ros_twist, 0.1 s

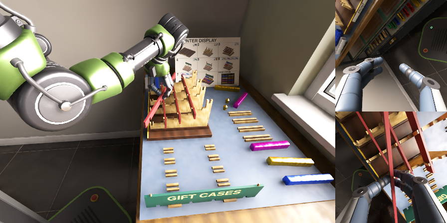R 521 -165 188, 11 -11 -99, 35 -93 14, 0, tips 0 -8 144, 12 9 146, -12 9 147. L 304 141 135, 42 -11 -90, -91 -2 -42, 36, tips 0 27 146, 12 -26 147, -12 -26 147. Base. Camera 137 -508 523, 60 49 -64, 64 -77 1

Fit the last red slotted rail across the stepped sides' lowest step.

right_twist: {linear: {x: 0.046, y: 0.162, z: -0.105}, angular: {x: -0.07, y: 0.09, z: 0.70}}
right_gripper: {position: 0.000}
right_thumb: {thumb_x: 0.000, thumb_y: 0.000, thumb_z: 0.000}
right_index: {index_x: 0.000, index_y: 0.000, index_z: 0.000}
right_middle: {middle_x: 0.000, middle_y: 0.000, middle_z: 0.000}
left_twist: {linear: {x: 0.000, y: 0.000, z: 0.000}, angular: {x: 0.00, y: 0.00, z: 0.00}}
left_gripper: {position: 0.036}
left_thumb: {thumb_x: 0.000, thumb_y: 0.000, thumb_z: 0.000}
left_index: {index_x: 0.000, index_y: 0.000, index_z: 0.000}
left_middle: {middle_x: 0.000, middle_y: 0.000, middle_z: 0.000}
cmd_vel: {linear: {x: 0.000, y: 0.000}, angular: {z: 0.00}}
